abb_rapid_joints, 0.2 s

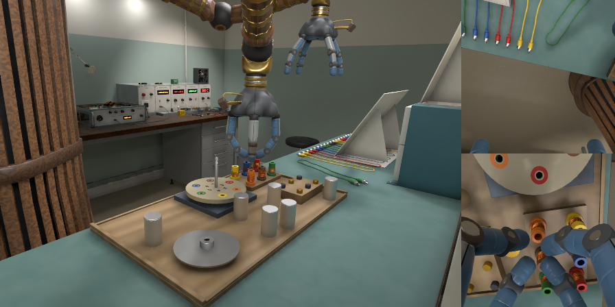R joints 24 82 -120 104 73 -64 -3, 561 -25 108, -1 0 -100, 0 100 0, 25, tips 0 -27 175, 18 0 173, 0 18 173, -18 0 173. L joints 45 72 -74 83 69 -103 145, 779 329 336, 0 0 -100, 37 -93 0, 195, tips 0 110 179, 110 0 179, 0 -110 179, -110 0 179. Torso joints 567. Camera 548 -838 330, -5 96 -26, 100 6 3
T_ROB_R: MoveAbsJ [24.0,81.6,-120.3,104.5,72.8,-63.6,-3.1], vmax, fine, tool0;
T_ROB_R: g_MoveTo 24.8;
T_ROB_R: Set_thumb [0.0,-26.6,175.0];
T_ROB_R: Set_index [17.7,0.0,172.8];
T_ROB_R: Set_middle [0.0,17.8,172.8];
T_ROB_R: Set_ring [-17.8,0.0,172.8];
T_ROB_L: MoveAbsJ [45.1,71.6,-73.8,83.2,69.1,-102.9,144.8], vmax, fine, tool0;
T_ROB_L: g_MoveTo 195.4;
T_ROB_L: Set_thumb [0.0,109.7,178.8];
T_ROB_L: Set_index [109.8,0.0,178.8];
T_ROB_L: Set_middle [0.0,-109.8,178.8];
T_ROB_L: Set_ring [-109.9,0.0,178.8];
Set_torso [566.7];

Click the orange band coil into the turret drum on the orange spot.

T_ROB_R: MoveAbsJ [23.6,81.0,-120.9,103.7,72.0,-62.8,-3.0], vmax, fine, tool0;
T_ROB_R: g_MoveTo 0.0;
T_ROB_R: Set_thumb [0.0,-19.6,172.7];
T_ROB_R: Set_index [13.3,0.0,169.5];
T_ROB_R: Set_middle [0.0,13.3,169.5];
T_ROB_R: Set_ring [-13.4,0.0,169.5];
T_ROB_L: MoveAbsJ [45.1,71.7,-73.7,83.2,69.2,-103.0,144.8], vmax, fine, tool0;
